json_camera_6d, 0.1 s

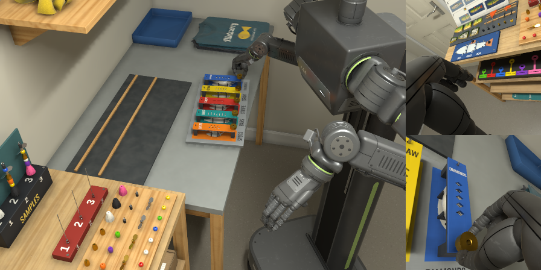R 154 -250 1878, 2 75 66, -78 -40 48, 10, tips 12 23 104, 13 55 105, 5 37 53, -8 35 48, -18 35 43. L 176 164 961, 2 74 67, 90 -31 31, 81, tips 13 10 103, 18 -89 104, 3 -90 105, -11 -90 102, -24 -88 86. Base. Camera 1963, -2 -74 -67
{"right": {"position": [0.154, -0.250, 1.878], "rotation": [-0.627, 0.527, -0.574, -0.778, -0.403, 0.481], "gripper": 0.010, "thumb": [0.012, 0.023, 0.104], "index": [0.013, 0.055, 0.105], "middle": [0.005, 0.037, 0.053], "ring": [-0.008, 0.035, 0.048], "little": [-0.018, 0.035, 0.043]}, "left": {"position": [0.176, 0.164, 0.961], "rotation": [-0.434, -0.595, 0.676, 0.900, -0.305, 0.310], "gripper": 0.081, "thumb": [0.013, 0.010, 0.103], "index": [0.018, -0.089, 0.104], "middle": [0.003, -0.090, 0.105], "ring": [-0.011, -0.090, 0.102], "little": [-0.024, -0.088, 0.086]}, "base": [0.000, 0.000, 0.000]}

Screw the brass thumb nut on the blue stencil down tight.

{"right": {"position": [0.153, -0.251, 1.878], "rotation": [-0.632, 0.524, -0.570, -0.774, -0.407, 0.484], "gripper": 0.010, "thumb": [0.012, 0.023, 0.104], "index": [0.013, 0.057, 0.104], "middle": [0.005, 0.037, 0.054], "ring": [-0.008, 0.034, 0.049], "little": [-0.018, 0.034, 0.044]}, "left": {"position": [0.175, 0.164, 0.961], "rotation": [-0.434, -0.594, 0.677, 0.901, -0.306, 0.309], "gripper": 0.081, "thumb": [0.013, 0.010, 0.103], "index": [0.018, -0.089, 0.104], "middle": [0.003, -0.090, 0.105], "ring": [-0.011, -0.090, 0.102], "little": [-0.024, -0.088, 0.086]}, "base": [0.000, 0.000, 0.000]}
